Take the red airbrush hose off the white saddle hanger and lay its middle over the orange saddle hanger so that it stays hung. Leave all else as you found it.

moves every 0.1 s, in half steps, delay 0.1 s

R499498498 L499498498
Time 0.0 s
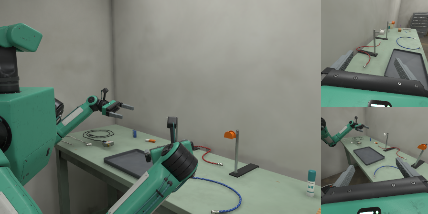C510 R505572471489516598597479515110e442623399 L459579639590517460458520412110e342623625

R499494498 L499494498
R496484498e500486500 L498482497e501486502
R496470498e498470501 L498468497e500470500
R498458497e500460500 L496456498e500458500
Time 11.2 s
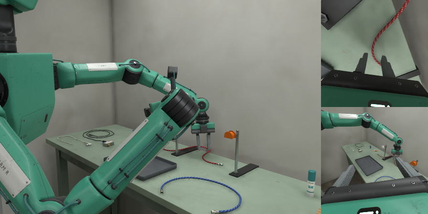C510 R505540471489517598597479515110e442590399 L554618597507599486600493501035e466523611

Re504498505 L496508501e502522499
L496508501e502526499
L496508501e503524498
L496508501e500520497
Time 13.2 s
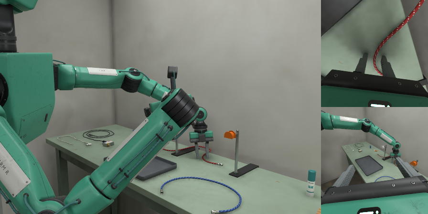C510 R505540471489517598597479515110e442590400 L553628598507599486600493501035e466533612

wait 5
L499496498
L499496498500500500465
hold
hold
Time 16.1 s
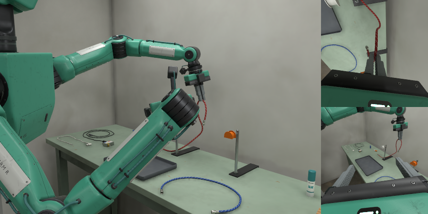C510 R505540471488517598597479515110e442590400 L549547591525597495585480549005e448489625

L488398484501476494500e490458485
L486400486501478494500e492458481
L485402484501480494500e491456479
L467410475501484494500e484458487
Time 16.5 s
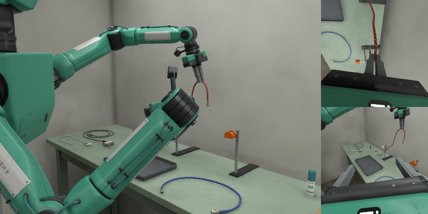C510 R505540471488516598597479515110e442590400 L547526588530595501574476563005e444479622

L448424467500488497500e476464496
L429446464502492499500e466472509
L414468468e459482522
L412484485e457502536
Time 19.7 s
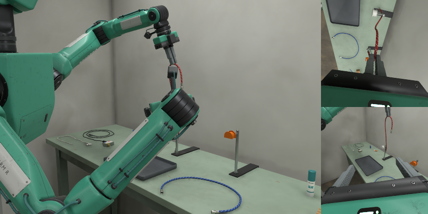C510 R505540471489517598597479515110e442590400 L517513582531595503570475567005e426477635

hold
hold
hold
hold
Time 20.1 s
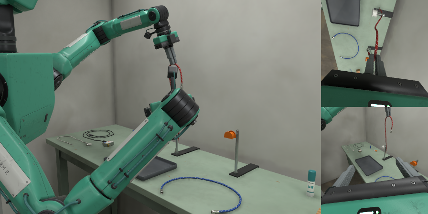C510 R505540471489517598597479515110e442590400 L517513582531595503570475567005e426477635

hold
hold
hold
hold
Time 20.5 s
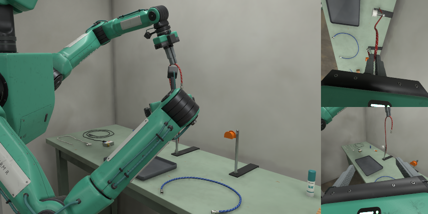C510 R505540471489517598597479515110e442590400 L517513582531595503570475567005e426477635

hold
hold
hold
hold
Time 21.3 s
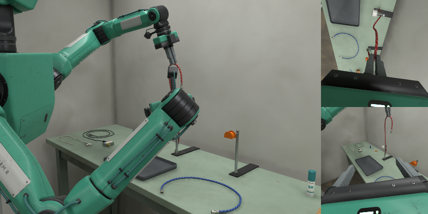C510 R505540471489517598597479515110e442590400 L517513582531595503570475567005e426477635

hold
hold
hold
hold
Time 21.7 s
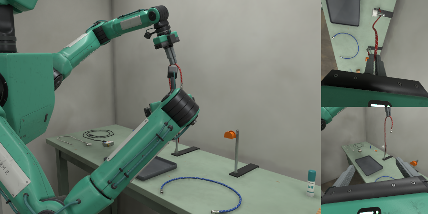C510 R505540471489517598597479515110e442590400 L517513582531595503570475567005e426477635

hold
hold
hold
hold
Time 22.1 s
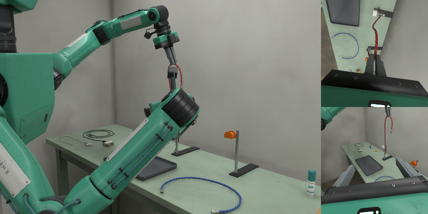C510 R505540471489517598597479515110e442590400 L517513582531595503570475567005e426477635

L510516484
L524538469
L538556458
L546564451499500498500e551502465
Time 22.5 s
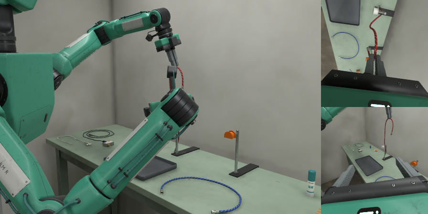C510 R505540471489517598597479515110e442590400 L522521576531595504570475567005e432477631

L549566446
L550564443
L553564441
L554562440499500498500e564514442
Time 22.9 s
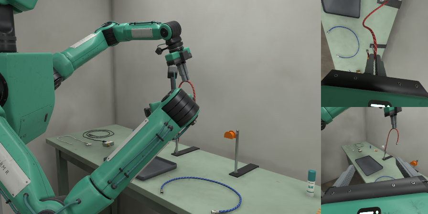C510 R505540471489517598597479515110e442590400 L532534566531595503570475567005e445479621

L555562441e563518441
L554560442e563524438
L554562442e561528435
L555562441e561536432
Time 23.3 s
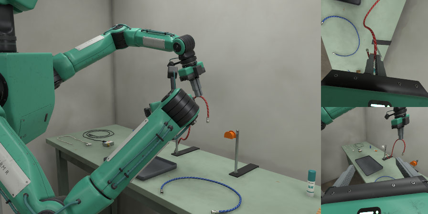C510 R505540471489517598597479515110e442590400 L545548553531595503570475567005e458483608

L555560441499500498500e558542429
L555558441e555544424
L561542439e553544415
L570522440e550548408
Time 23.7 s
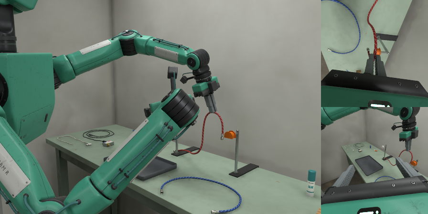C510 R505540471489517598597479515110e442590400 L560563538531595502570475567005e470492591

L573508458e541548409
L570502478e533548418
L559498491e524544427
L544498498
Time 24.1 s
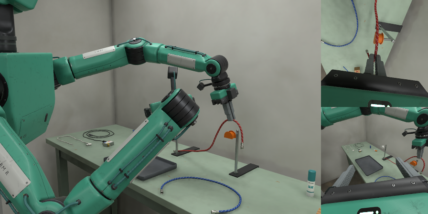C510 R505540471489516598597479515110e442590399 L574565531531595502570476567005e477501574

L523494500
L506494501
hold
hold
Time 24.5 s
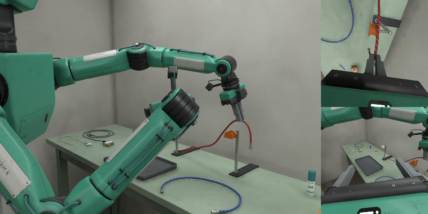C510 R505540471489516598597479515110e442590399 L580565531532595503570475567005e478504570

hold
hold
L496498501
L495498504
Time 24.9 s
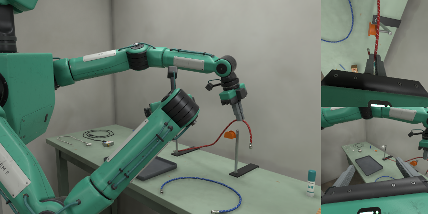C510 R505540471489516598597479515110e442590399 L579565531532595502570475567005e478504570

hold
hold
hold
L499518496
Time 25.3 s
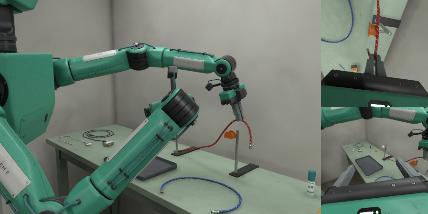C510 R505540471489516598597479515110e442590399 L579565532532595502570475567005e478504571

L501538492500498500500
L506552488499496498500
L509554483499496496500
L517550476493496488500
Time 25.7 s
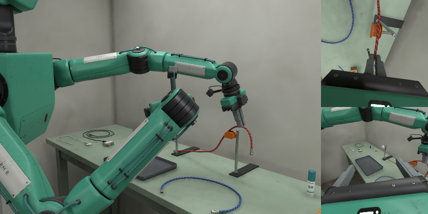C510 R505540471489516598597479515110e442590400 L581576529533594503568475569005e479511567

L527542469488498479500e508536484
L534538466487500474500e505536481
L533538464486500473500e505536481
L526544472491498476500
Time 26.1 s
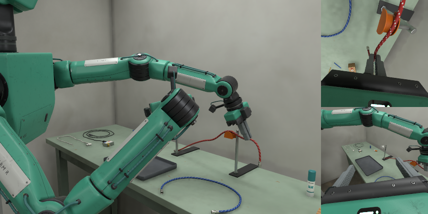C510 R505540471489516598597479515110e442591399 L588584522546589496563471572005e480517565

L520550480498498478500
L510554490508496481500
Re501498504 L499556498515494483500e501542472
L494556502519494485500e500554474
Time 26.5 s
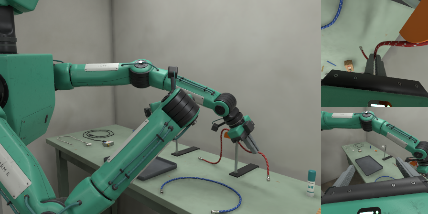C510 R505540471489516598597479515110e442591400 L592598518561580501555458572005e481524560

L495558504517494486500e498560471
L495556507513494484500e497556477
L492550506510494484500e495552484
L491542505507496487500e494550489
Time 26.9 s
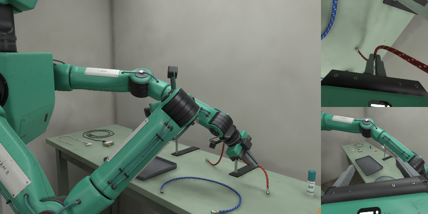C510 R505540471489516598597479515110e442590400 L592610519569572512546444569005e480534557

L492530506504496489500
L495514507
hold
hold
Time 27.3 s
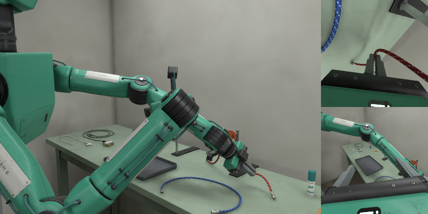C510 R505540471489516598597479515110e442590400 L591615520572568515542441569005e480538557

hold
hold
hold
hold
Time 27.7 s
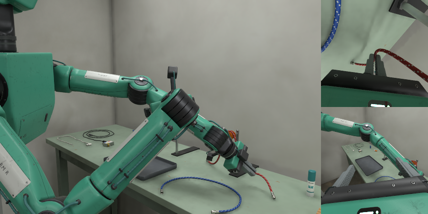C510 R505540471489516598597479515110e442590400 L591615520572568515542441569005e480538557

hold
L496498501500500500532
hold
hold
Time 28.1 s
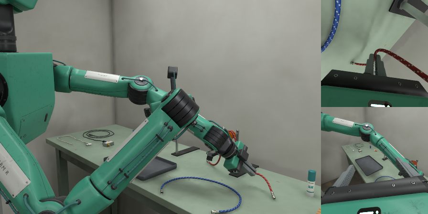C510 R505540471489516598597479515110e442590400 L591615520572568515542441569018e480538557

hold
L494494502
L480482500
L463464496
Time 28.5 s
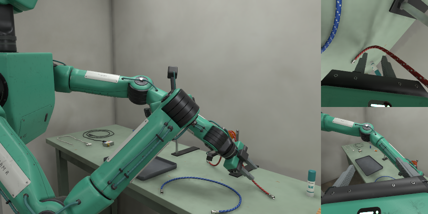C510 R505540471489516598597479515110e442590400 L590613520572568515542441569037e480536559

L446450489
L435444485500500500500
L431446480
L433454476e498452517
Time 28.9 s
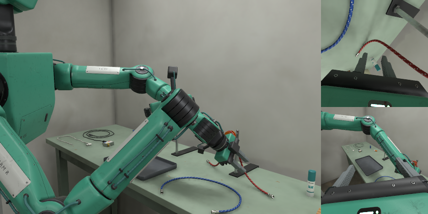C510 R505540471489516598597479515110e442590400 L579604517572568514542441568037e480523569

L441462477
L453468479
L470482488
hold
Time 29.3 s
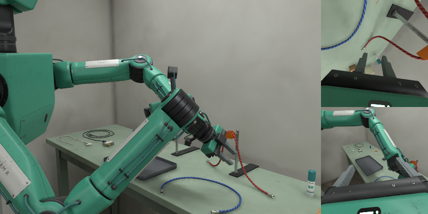C510 R505540471489516598597479515110e442591400 L567596512572568514542441569037e480516571

L498498501
hold
hold
hold
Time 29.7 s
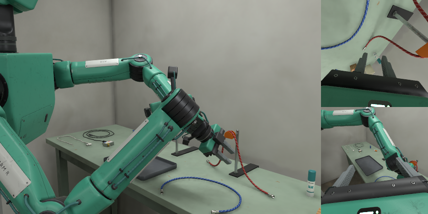C510 R505540471489516598597479515110e442591400 L567596512572568514542441569037e480516571

hold
hold
hold
hold
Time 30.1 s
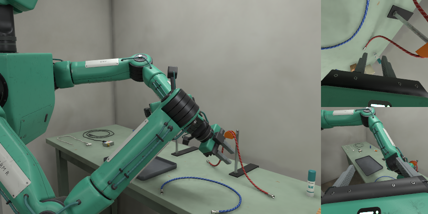C510 R505540471489516598597479515110e442591400 L567596512572568514542441569037e480516571

hold
hold
hold
hold
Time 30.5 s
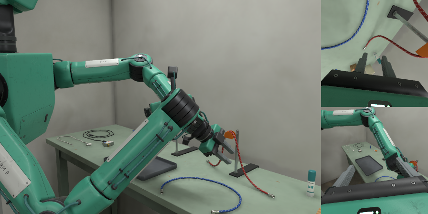C510 R505540471489516598597479515110e442591400 L567596512572568514542441569037e480516571

hold
hold
hold
hold
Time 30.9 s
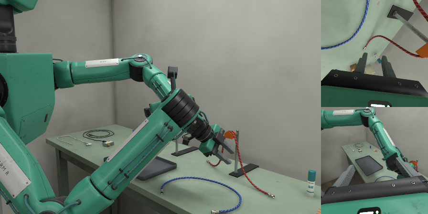C510 R505540471489516598597479515110e442591400 L567596512572568514542441569037e480516571

hold
hold
hold
hold
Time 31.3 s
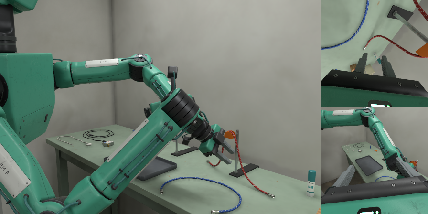C510 R505540471489516598597479515110e442591400 L567596512572568514542441569037e480516571

hold
hold
hold
hold
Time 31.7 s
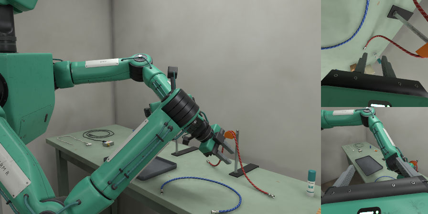C510 R505540471489516598597479515110e442591400 L567596512572568514542441569037e480516571

hold
hold
hold
hold
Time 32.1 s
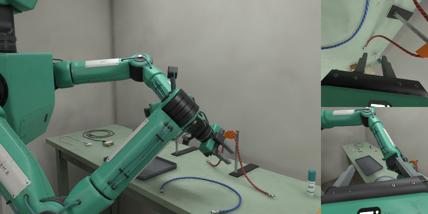C510 R505540471489516598597479515110e442591400 L567596512572568514542441569037e480516571

done
